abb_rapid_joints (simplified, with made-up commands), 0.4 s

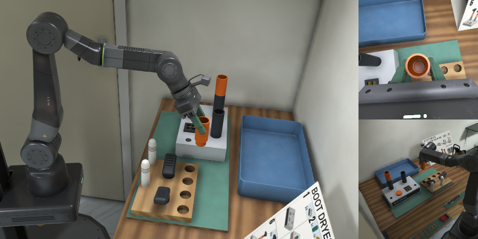R joints 3 18 77 -10 53 19, 613 -130 1041, 51 -17 -84, -32 -95 0, 43. Torso joints 300. Base. Camera 394 -1035 1673, 13 82 -55, 99 -12 5
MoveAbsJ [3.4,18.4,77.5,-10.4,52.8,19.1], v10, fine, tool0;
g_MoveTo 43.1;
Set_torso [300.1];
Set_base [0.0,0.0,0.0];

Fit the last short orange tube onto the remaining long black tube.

MoveAbsJ [-5.1,23.3,63.6,-4.9,60.6,9.2], v400, fine, tool0;
g_MoveTo 34.8;
Set_base [-0.1,-0.1,0.0];
